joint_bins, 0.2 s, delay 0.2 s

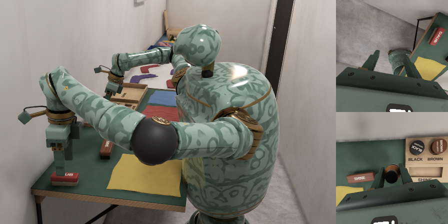R joints 69 104 -54 129 110 -84 63, 410 -451 140, 35 -5 -94, -15 -99 -1, 38. L joints 120 35 -92 89 146 -121 84, 550 176 218, -1 -1 -100, -22 -98 1, 67. Torso joints 223. Base. Camera 494 976 674, -24 -90 -36, -97 23 6

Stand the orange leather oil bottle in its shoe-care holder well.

128 136 121 104 135 136 98 84 128 128 128 128 128 128 128 155 128 128 128 128
